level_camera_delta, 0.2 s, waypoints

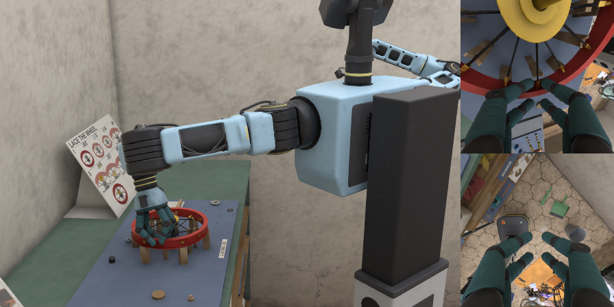R 402 350 1557, 0 100 0, 80 0 59, 13, tips 19 -14 131, 19 15 131, -19 15 131, -19 -14 131. L -198 591 1155, 23 93 -28, 95 -28 -16, 10, tips 18 13 131, 19 -13 131, -19 -13 131, -19 13 131. Base. Camera 683, -1 30 95, 100 2 0

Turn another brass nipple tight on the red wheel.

R500500501t500501500i500500500m500499500 L496505503501513455501t500500500i500500500m500500500r500500500 B500500500
